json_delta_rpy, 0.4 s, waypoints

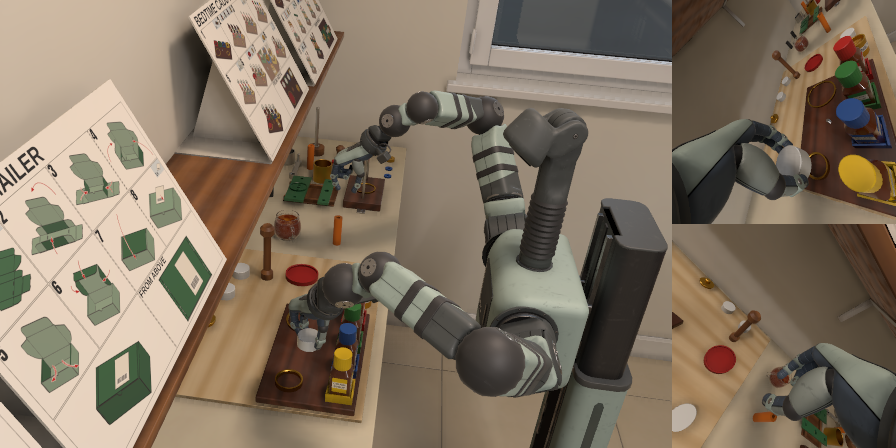R 452 -276 231, 0 1 -100, 99 -13 0, 15, tips 13 20 104, 13 58 105, 5 37 62, -8 34 55. L 456 182 156, 1 1 -100, -71 71 0, 35, tips 12 -14 104, 20 -61 105, 5 -63 105, -8 -36 47. Base. Camera 321 1165 977, 9 -86 -51, -99 -14 6

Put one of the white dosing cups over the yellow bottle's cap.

{"right": {"position": {"x": -0.1, "y": -0.1, "z": 0.1}, "grip": 0.19, "thumb": {"thumb_x": -0.2, "thumb_y": -0.3, "thumb_z": 0.0}, "index": {"index_x": -0.1, "index_y": -0.3, "index_z": 0.0}, "middle": {"middle_x": -0.1, "middle_y": 0.1, "middle_z": 0.2}, "ring": {"ring_x": 0.0, "ring_y": 0.0, "ring_z": 0.1}}, "left": {"position": {"x": -58.0, "y": -1.2, "z": -2.3}, "grip": 0.25, "thumb": {"thumb_x": 0.9, "thumb_y": -17.9, "thumb_z": -3.7}, "index": {"index_x": -1.1, "index_y": 9.5, "index_z": -1.9}, "middle": {"middle_x": -0.2, "middle_y": 9.9, "middle_z": -2.7}, "ring": {"ring_x": 0.0, "ring_y": 0.0, "ring_z": -0.1}}, "base": {"forward": 0.1, "left": -0.1, "turn_left": 0.0}}
